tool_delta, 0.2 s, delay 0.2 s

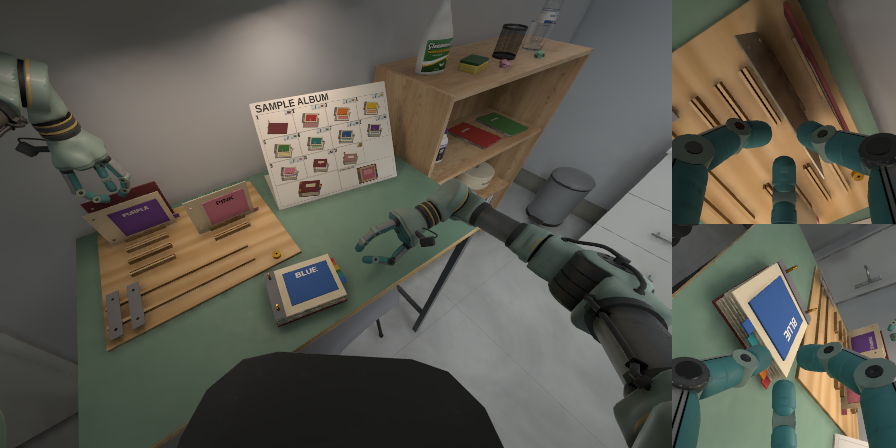R 63 478 367, -87 33 -36, -49 -51 71, 22, tips 0 -19 146, 17 9 147, -16 9 146. L -515 392 470, -4 100 5, -57 -6 82, 22, tips 0 19 147, 16 -9 147, -16 -9 146. Base. Camera 559, 0 73 69, 100 0 0

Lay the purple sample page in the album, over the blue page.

R500500500500500500499t500500500i500500500m500500500 L499501512500500500501t500500500i500500499m499500500 B500500500
